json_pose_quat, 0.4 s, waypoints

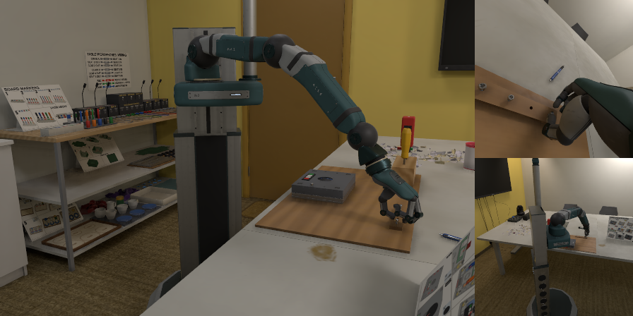R 588 492 22, -4 -4 -100, 74 67 -5, 8, tips 17 31 106, 18 64 108, 7 43 74. Base. Camera 1514 38 416, -97 5 -22, 5 100 -1
{"arm": {"position": [0.588, 0.492, 0.022], "rotation": [0.011, -0.408, -0.913, 0.025], "gripper": 0.008, "thumb": [0.017, 0.031, 0.106], "index": [0.018, 0.064, 0.108], "middle": [0.007, 0.043, 0.074]}, "base": [0.000, 0.000, 0.000]}

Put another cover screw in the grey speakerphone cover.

{"arm": {"position": [0.587, 0.492, 0.022], "rotation": [0.010, -0.408, -0.913, 0.025], "gripper": 0.001, "thumb": [0.017, 0.036, 0.106], "index": [0.018, 0.059, 0.108], "middle": [0.007, 0.043, 0.073]}}
